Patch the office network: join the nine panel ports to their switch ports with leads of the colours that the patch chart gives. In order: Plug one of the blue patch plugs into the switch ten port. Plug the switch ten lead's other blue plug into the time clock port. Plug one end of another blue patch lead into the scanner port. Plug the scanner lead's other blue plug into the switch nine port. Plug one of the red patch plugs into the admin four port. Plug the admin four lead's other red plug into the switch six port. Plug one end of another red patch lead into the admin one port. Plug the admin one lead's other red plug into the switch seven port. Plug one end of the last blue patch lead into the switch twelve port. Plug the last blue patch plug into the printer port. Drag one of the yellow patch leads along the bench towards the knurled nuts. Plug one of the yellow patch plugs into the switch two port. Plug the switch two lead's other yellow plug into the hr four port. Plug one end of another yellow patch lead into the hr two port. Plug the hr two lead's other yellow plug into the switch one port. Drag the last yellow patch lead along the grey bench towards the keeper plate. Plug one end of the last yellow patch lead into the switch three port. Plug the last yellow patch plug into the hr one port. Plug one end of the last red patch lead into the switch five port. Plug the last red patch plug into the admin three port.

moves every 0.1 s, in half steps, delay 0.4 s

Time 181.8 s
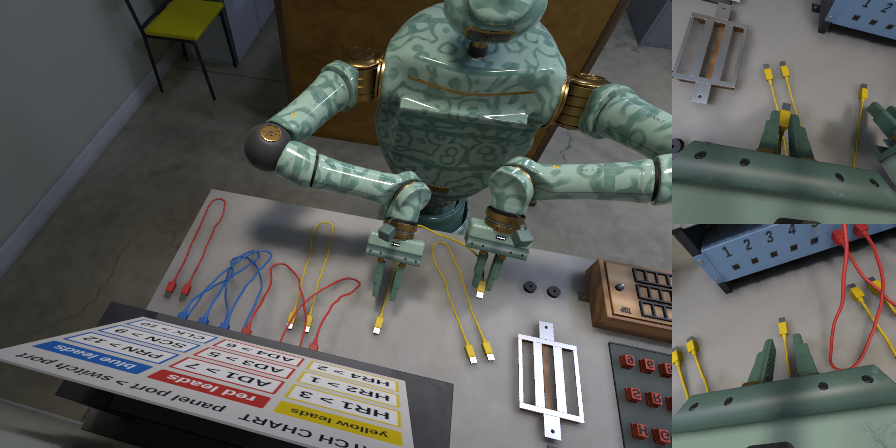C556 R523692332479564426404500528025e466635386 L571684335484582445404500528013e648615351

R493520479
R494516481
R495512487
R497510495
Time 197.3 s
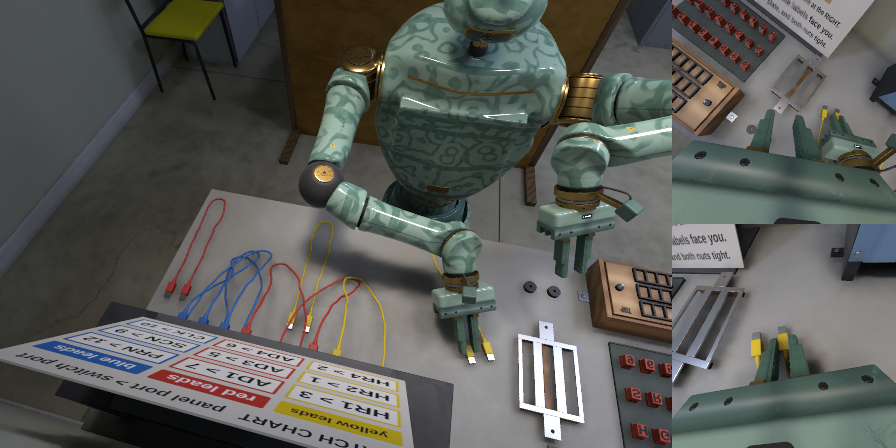C556 R565701307513564424402499482014e492650375 L604661331513582444403500478026e668599368

R494408536
R493404534
R493404534
R485404534502500502500
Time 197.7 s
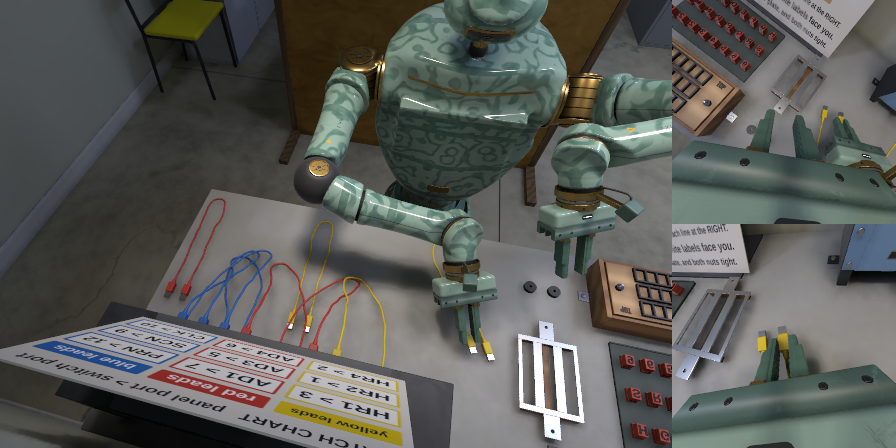C556 R565694312514564425402500482014e490647375 L604661331513582444403500478026e668599368

R472412531504500501500 L496498499
R446436525509498502500 L472498494498500500500
R420462516515496503500 L442498487498500498500
R401480508517496504500 L418498482496500499500
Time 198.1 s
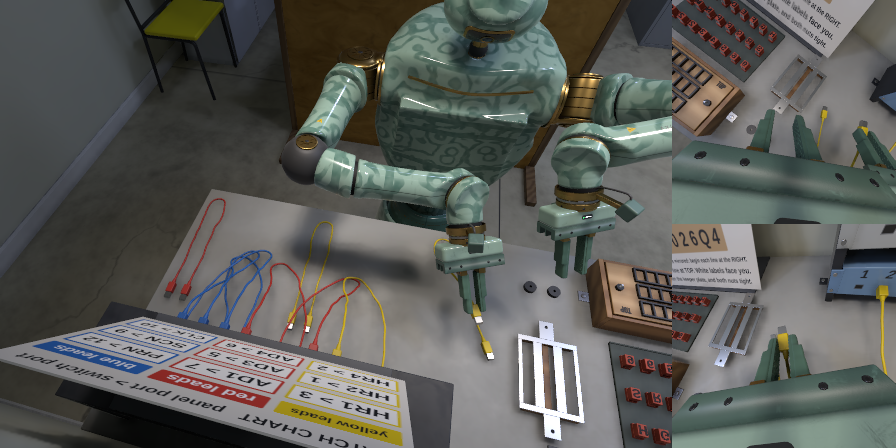C556 R563673319514564425402500482014e485634376 L604661331513582444403500478026e668599368

R399490507519496504500 L407500478496500499500
R401494506519496504500 L405510479493500497500
R405494505517496504500 L409524480489502498500
R423496505513498503500 L428550481485502499500
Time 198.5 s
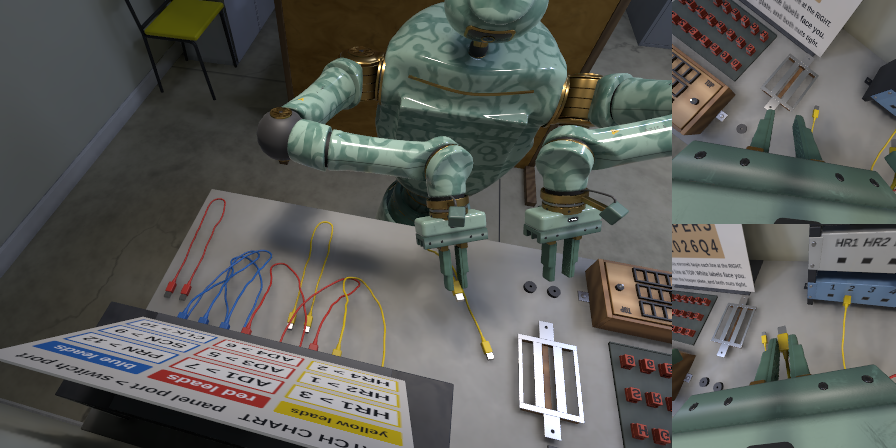C556 R550662324513571430402500481014e475624383 L595661328513581443403500477026e661597365

R446496504511500502500 L451572482483500498500
R472498502507500503500 L477588487483500496500
R490498500 L494592493481500496500
L501580496483502498500
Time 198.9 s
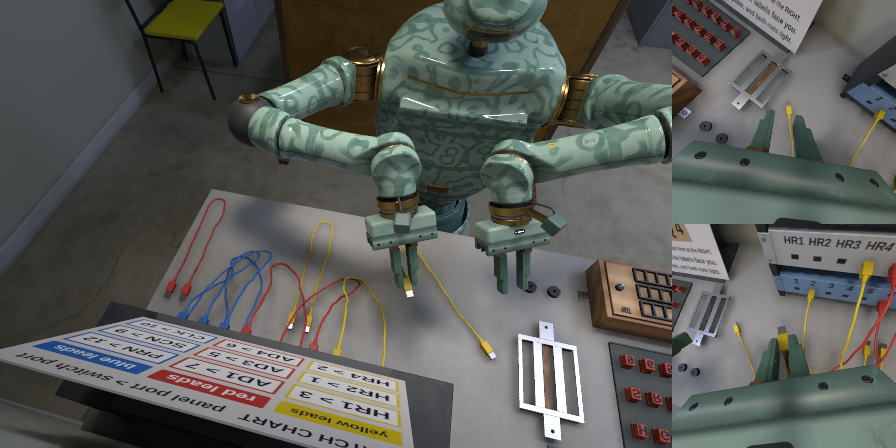C556 R528660324513579441402500478014e460625393 L575665324515577438403501478026e638596359

L502562498487502499500
L502538500
L502518502496500499500
L502506502
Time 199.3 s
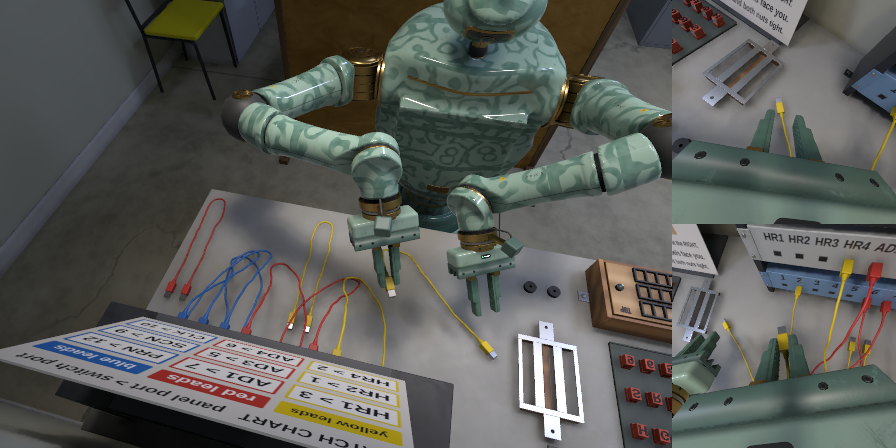C556 R523660325512582444403500478014e456625397 L570684321517568429403501477026e623605353

hold
hold
hold
hold
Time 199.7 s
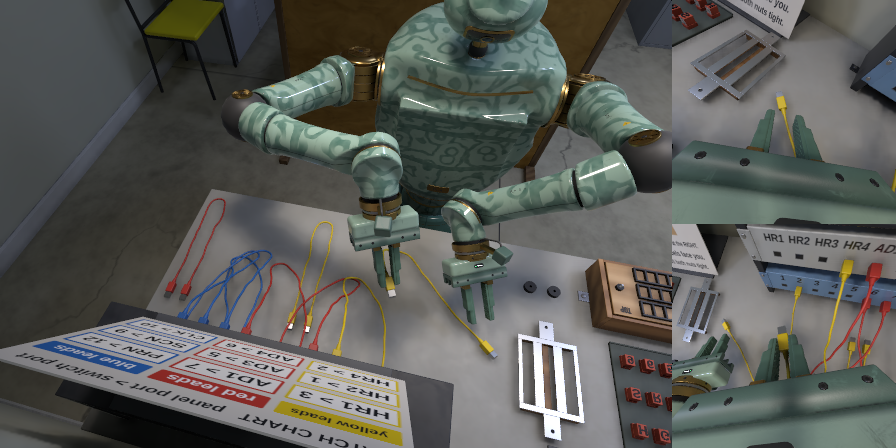C556 R523660325512582444403500478014e456625397 L570692321517564425402500478026e617611351

hold
R502500500
hold
hold
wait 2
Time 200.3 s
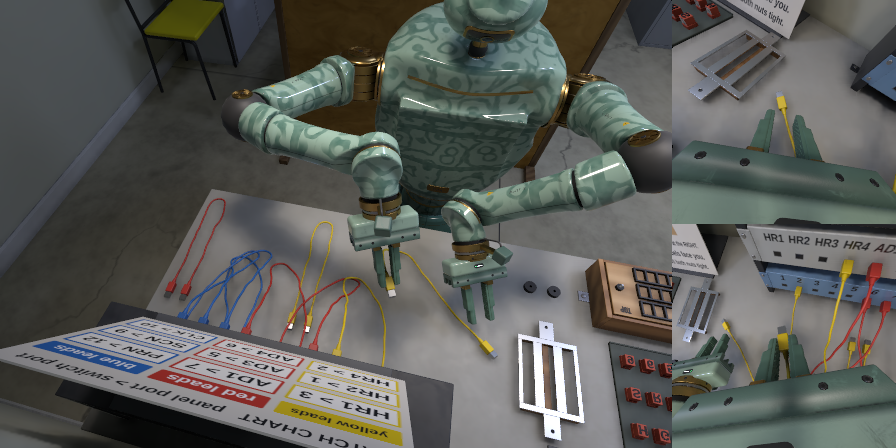C556 R523660325512582444403500478014e456625397 L570692321517564425402500478026e617611351

hold
R489496505496508499500 L491478498500496500500
R475496508491516498500 L485460495500490500500
R463494510487522499500 L487476495500480500500
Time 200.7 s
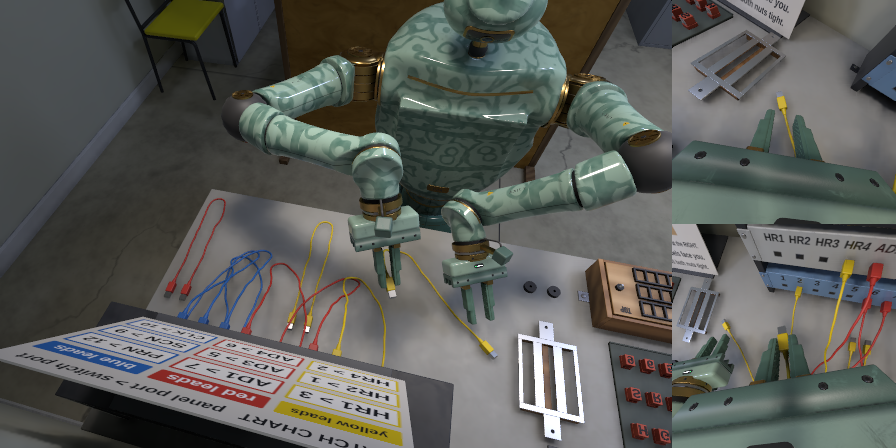C556 R523661324512582444403500478014e456625396 L570692321517564425402500478026e617611351

R458492512484526500500 L493504497500470500500
R455492510484528500500 L497516497500466500500
R456494512484530500500 L496516499500468500500
R458494512484530502500 L498514500500472500500
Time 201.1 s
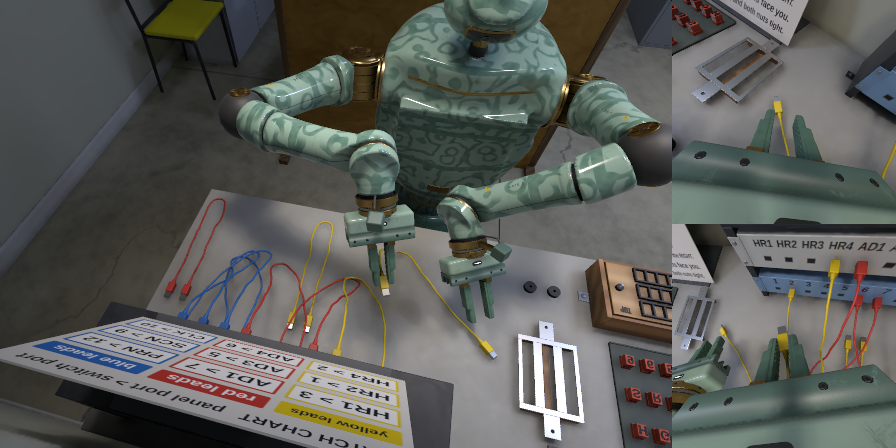C556 R519660325509579440401500486014e455625398 L568687320521564426404500472026e616608353

R459492511484526504500 L498510502500478500500
R465494510488522503500 L498506500500488500500
R477496507492516502500 L500504500500494500500
R489496505
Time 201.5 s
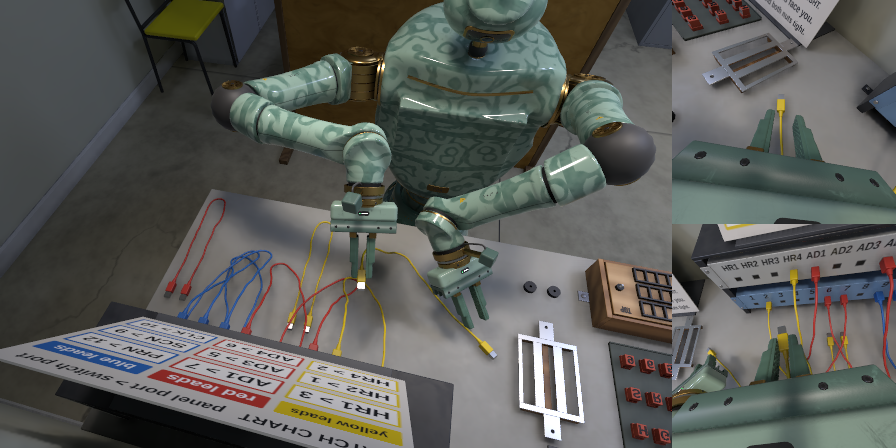C556 R509659328495571429400500508014e450625404 L567690319539564434413500450026e606610355

hold
hold
hold
hold
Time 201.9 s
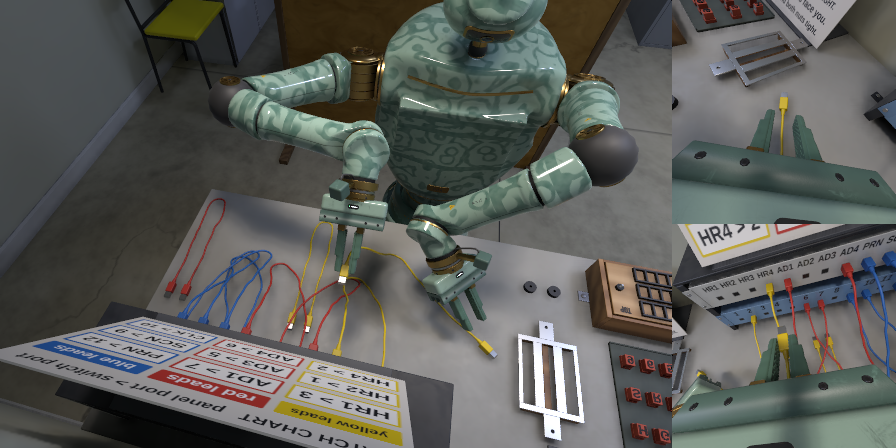C556 R503657329483564425402500522014e448625406 L567692319544564438418500442026e601612356

hold
hold
L509512486498490500500e506520490
L518524471498482500500e508542482
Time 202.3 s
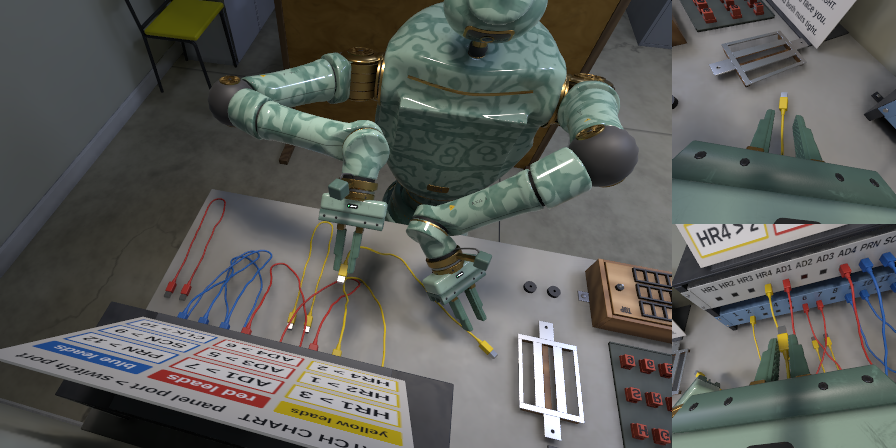C556 R502657329483565425402500522014e448624407 L567692319544564438418500442026e601612356

L522528468500486500500e511538483
L519524475500492500500e511528487
L516520482e519528485
L515518484e523530484
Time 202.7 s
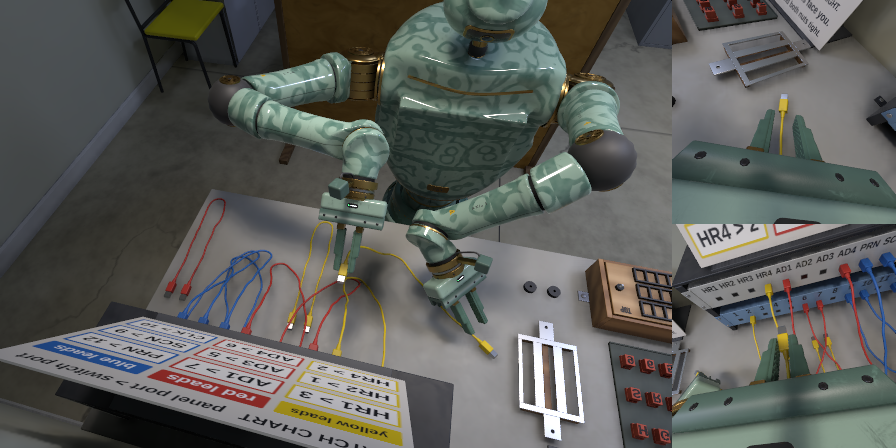C556 R502657330483564425402500522014e448624407 L568694317547564440421500438026e601614355

L512516489e520528487
L507510494e509516494
L503508497
L502508500
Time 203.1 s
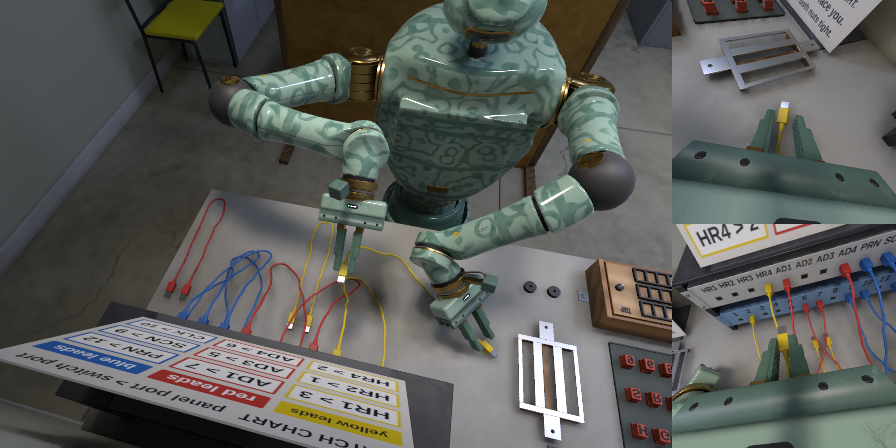C556 R502657329483565426402500522014e448625407 L572699312551564442425500434026e604622351

L502504500
hold
L502504500500500502473
hold
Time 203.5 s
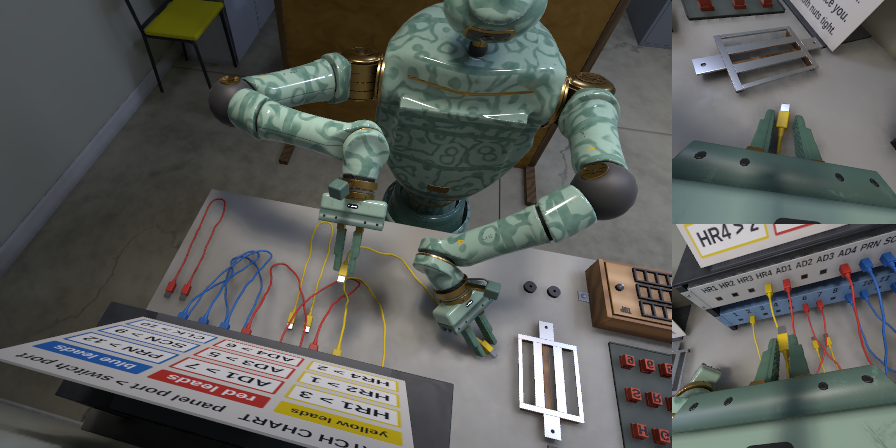C556 R502657330483564425402500522014e448624407 L573702310551564442425500434026e606626350

hold
hold
R497500497 L500500500
R485508487502502500500 L495474505
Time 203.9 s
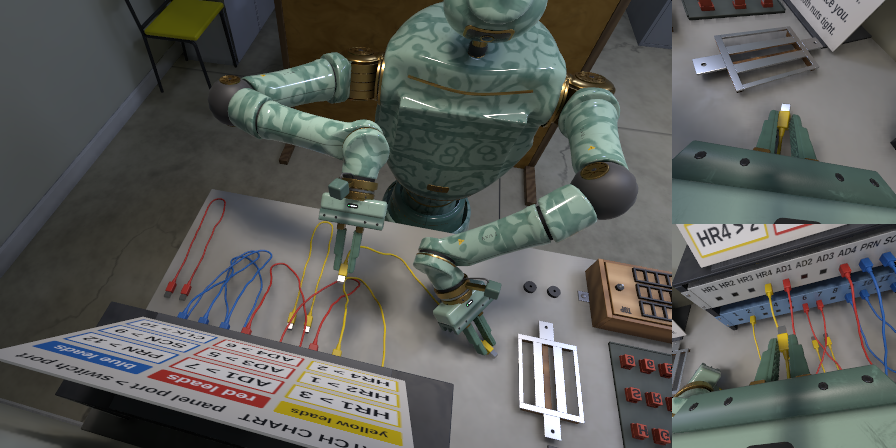C556 R502657330483564425402500522014e448625407 L574702310550564442425499434014e607626350

R470514476504502499500 L490440510500500500500
R453506466508500498500 L492412512
R445498457510498498500 L494398510
R452496462507498496500 L495394505
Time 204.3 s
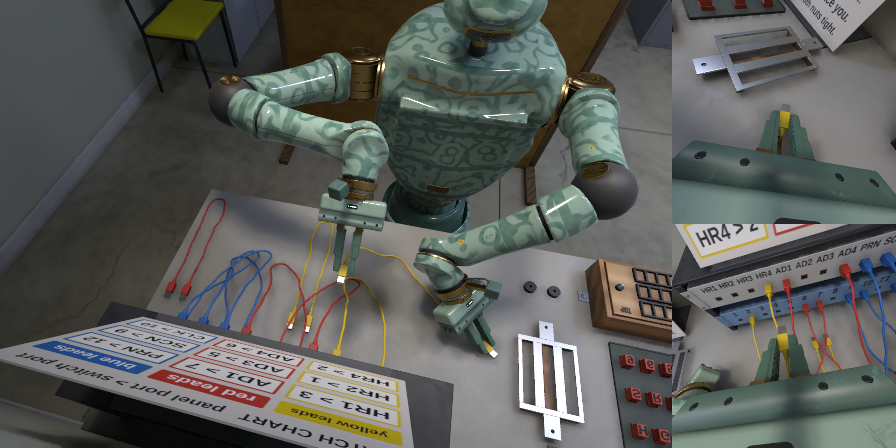C556 R502658329483565426402500522014e448625407 L574701310550564442425500434014e607626350

R463494472503500497500 L490394502500504500500
R478496486 L477404499500514500500
L464418496500524498500
L455446492500530498500
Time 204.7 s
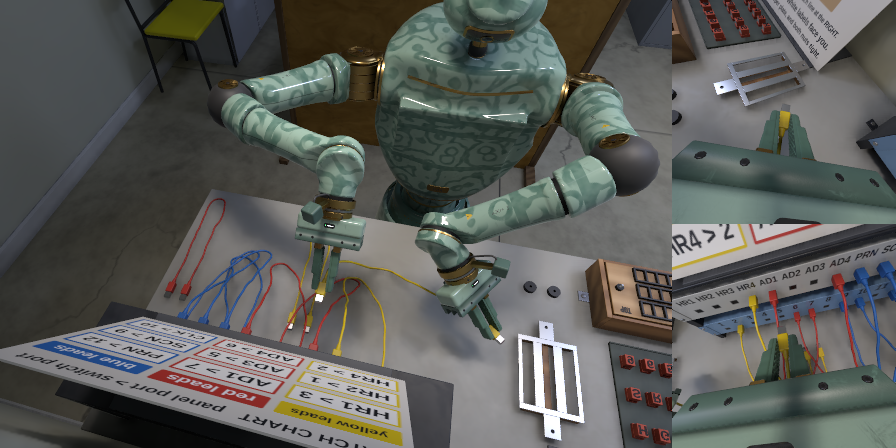C556 R491659320484570430402499522014e447627408 L572682312550564442424500434014e608614352

L450474489498534500500
L448490487498536500500
L448496487498538500500
L446500490498538500500
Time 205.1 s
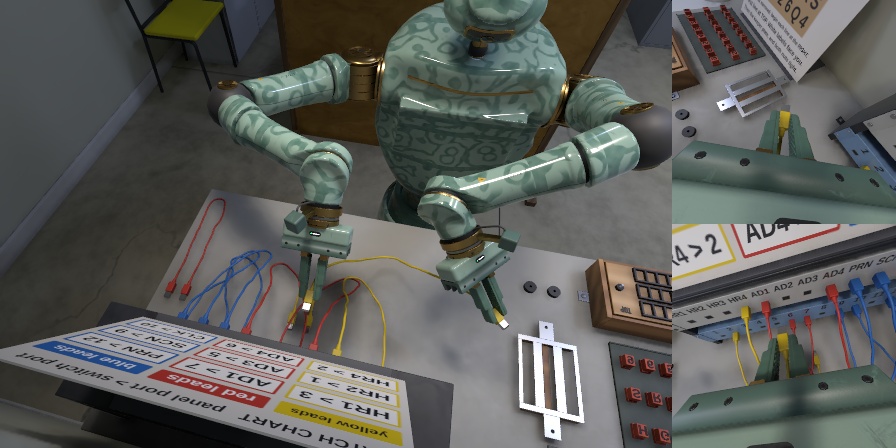C556 R487659318484570431403500522014e446628409 L566662312542564436417500445014e611603356

L447500492500538500500
L447500492500538500500
L446500490498536502500
L445500492498536502500
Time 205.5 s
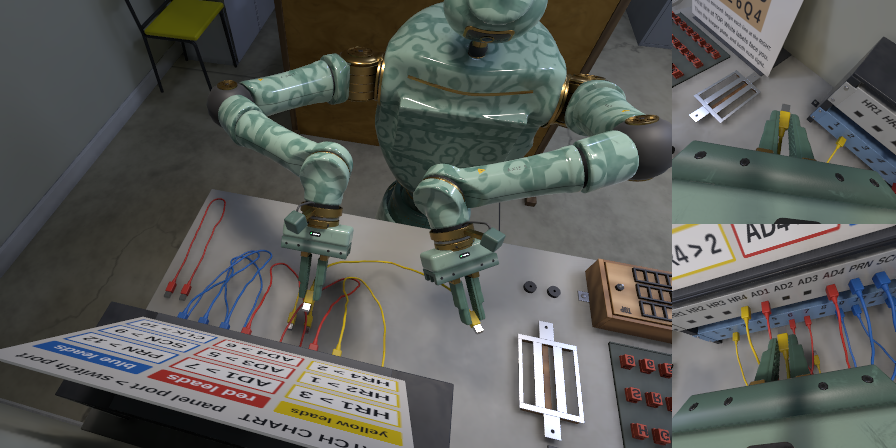C556 R488659318484570431403500522014e446628409 L554660309524564427405500469014e612607354

L447504492498538500500
L449524493498536500500
L455550494500532500500
L470578496500522500500
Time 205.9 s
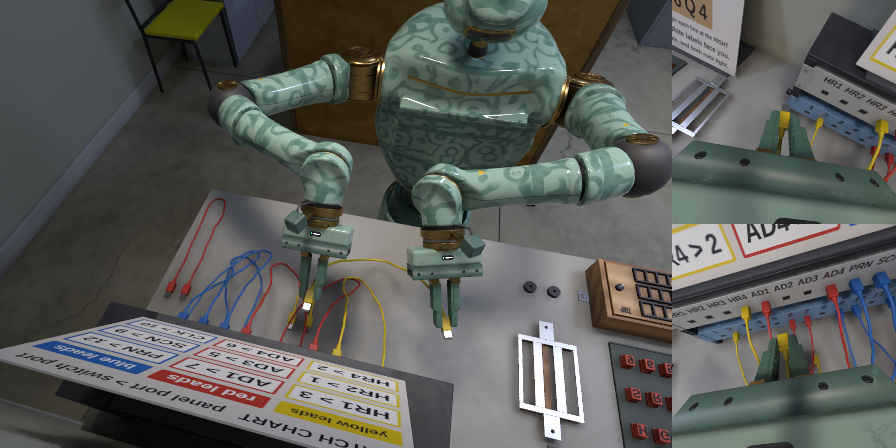C556 R488659318484570431403500522014e446628409 L542660307503564424400500496014e613613351

L487596499
L497602495
L496594484
L492560465
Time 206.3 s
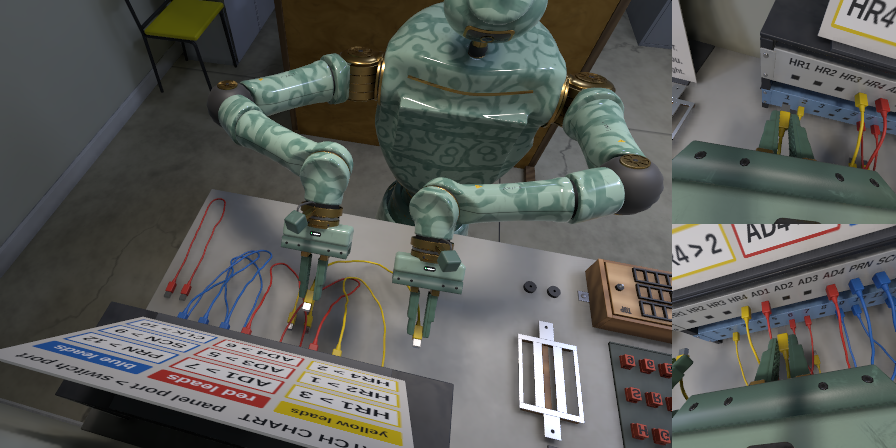C556 R488659318484570431403500522014e446628409 L532668305485565425402501520013e613621349

L489524453
L492504463
L496498480
hold
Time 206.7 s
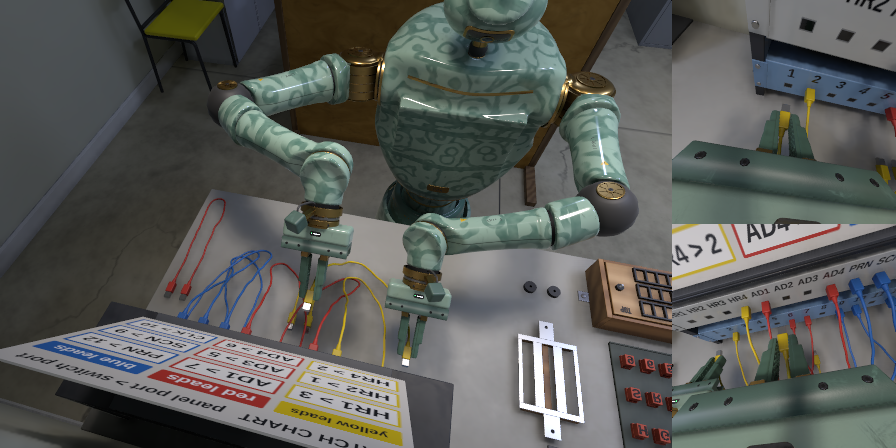C556 R488659318484570431403500522014e446628409 L530689302484564425402501522013e611634347

L500500500
hold
hold
L500498492
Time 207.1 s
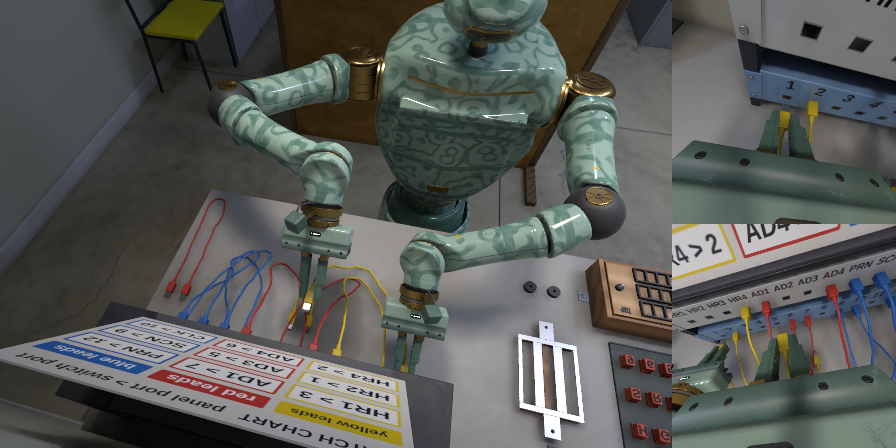C556 R488659318484570431402500522014e446628409 L529690295483564425402500522013e608638348

L498498484
L496500482
L496498482
L496496482
L498498482
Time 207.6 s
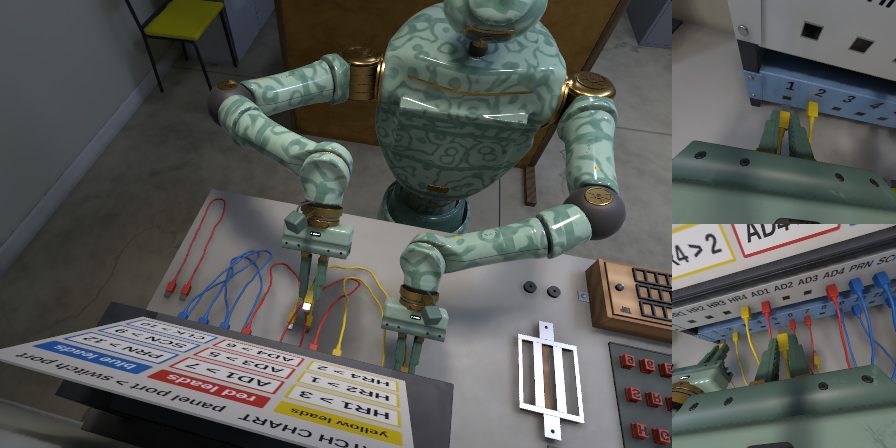C556 R488659318484570431402500522014e446628409 L529690294483564425402500522013e608638348

L497498478
L497498478
R500500498 L498498480
hold
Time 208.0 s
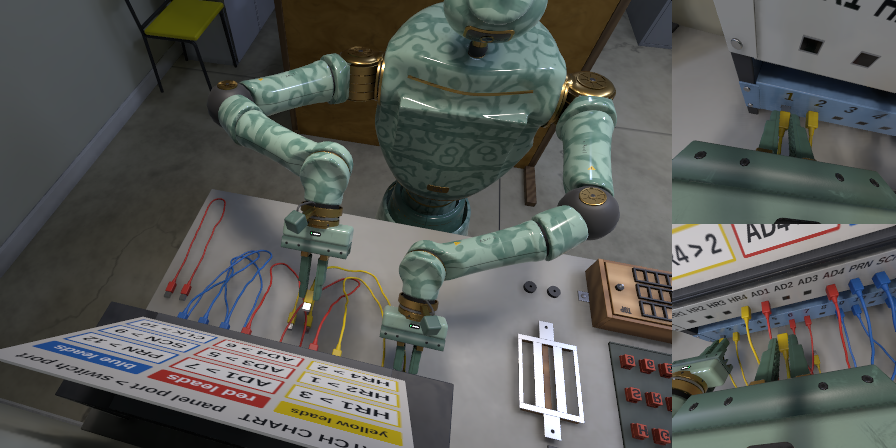C556 R488659318484570431403500522014e446628409 L528690290484565426402500522013e606639348

L500498492
L502498498
L502498500
L500498502
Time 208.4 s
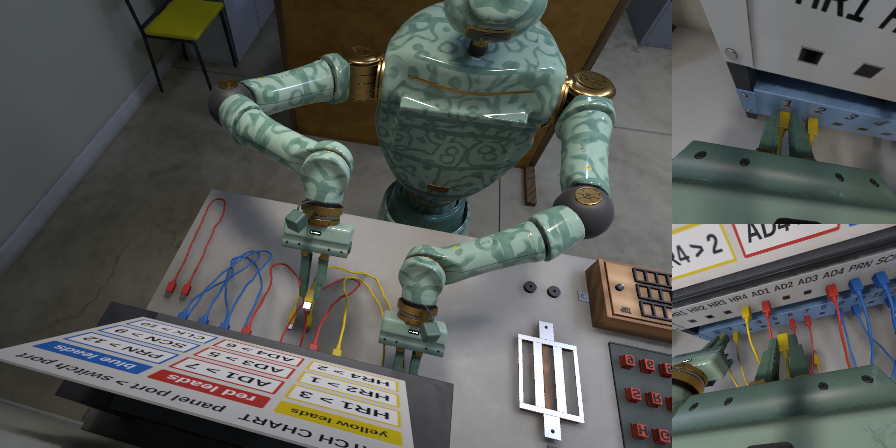C556 R488659318484570431402500522014e446628409 L527690288484566426402500522013e605640349

L500498502
hold
hold
L500498502500500500513
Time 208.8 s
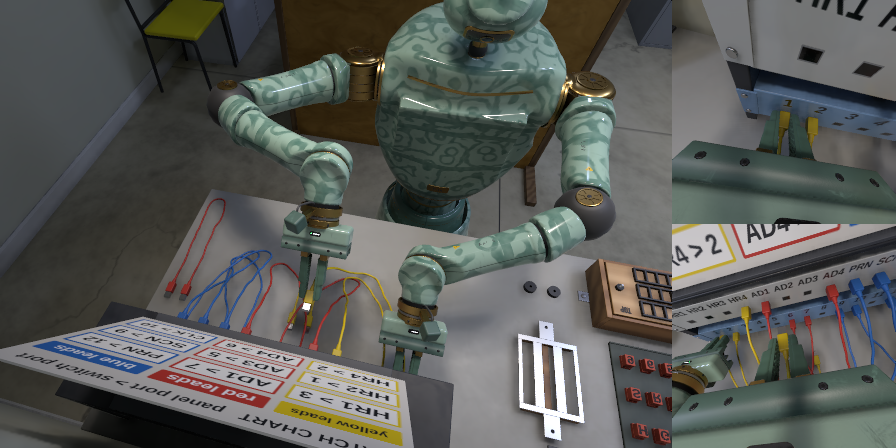C556 R487659318484570431402500522014e446628409 L527690288483565426402500522013e606640349

hold
hold
hold
L506494517
L512486542
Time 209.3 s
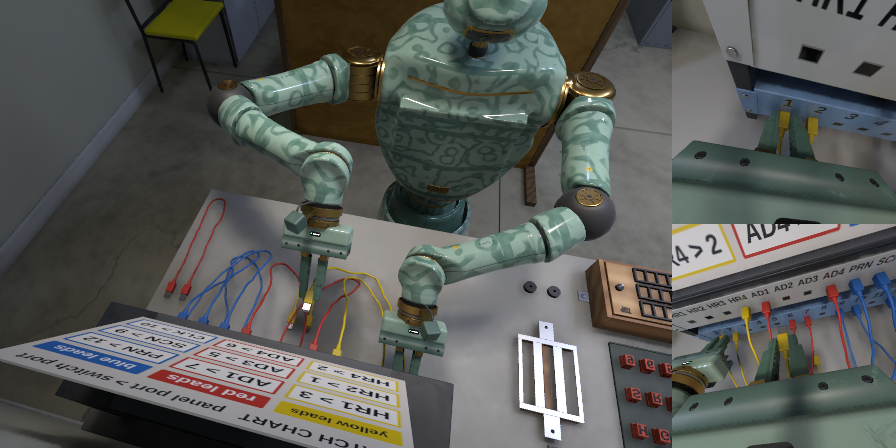C556 R488659317484570431402500522014e446628409 L527690288483565425402500522027e606640349

L514470560e525468494
L515450564e524454497
L512428555e520446499
Re502492500 L508412537
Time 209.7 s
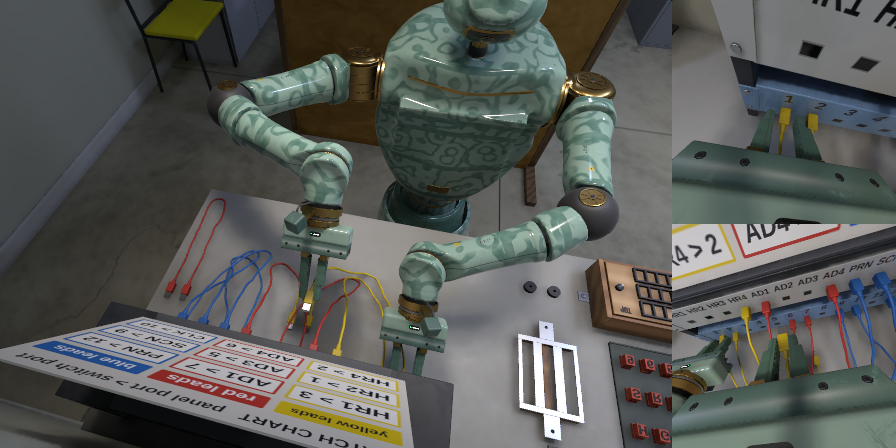C556 R487659317484571431402500522014e446628409 L528690291483564425402500522026e607639348

R513498495 L518410525
R538498485498500502500 L537414518
R560502476497500503500 L561436509
R577502470494500501500 L584462499
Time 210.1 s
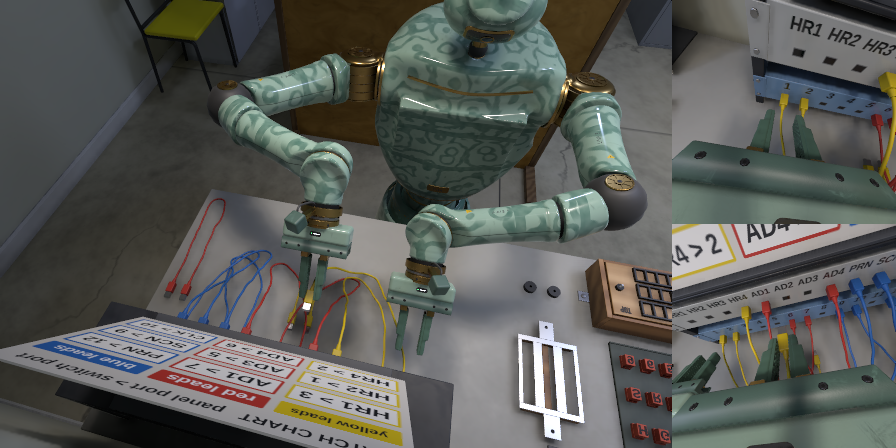C556 R488659318484571431402500522014e446628409 L531677303483564425403500522026e612630347

R585502466494500501500 L595480495
R586502464494500501500 L599488494
R581506459492500502500 L589492494
R576512454 L569494495
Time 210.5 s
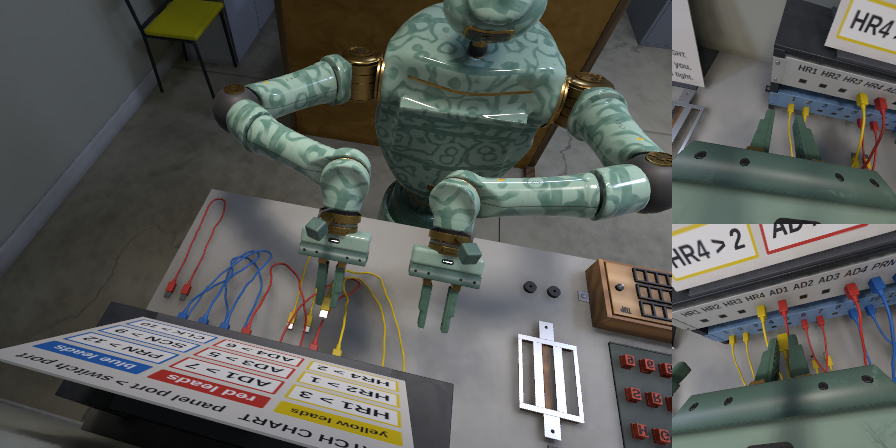C556 R497659313484569430403499522014e451626403 L541661306483564425403500522026e621619348

R553518455496500499500 L544496496500500500500
R522522460496500499500 L520498499
R500520471
R494512483
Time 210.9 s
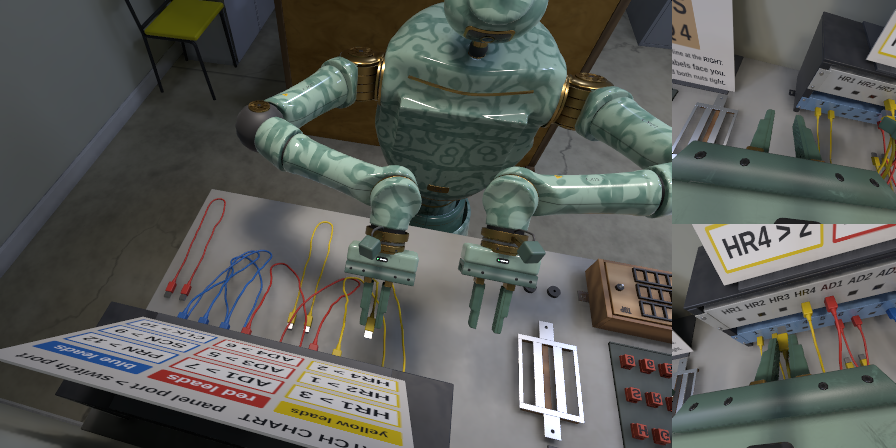C556 R515661305482566427403499523014e464626389 L560659304483564425403500522026e641618349

R496504493
hold
hold
hold
